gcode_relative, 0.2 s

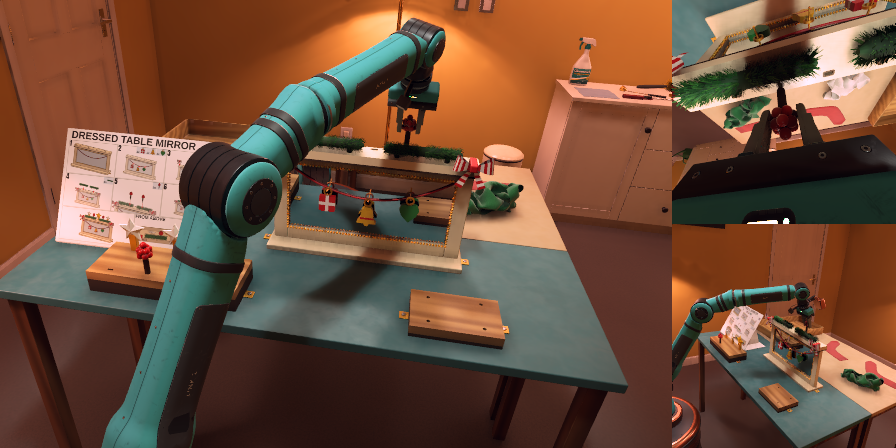R 860 -343 351, 37 2 -93, -4 100 0, 34. Base. Camera -316 -377 739, 85 14 -50, 19 -98 5

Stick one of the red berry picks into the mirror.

G91 G1 X-0.5 Y0.4 Z-8.6 A0.0 B0.0 C0.0 S24.6
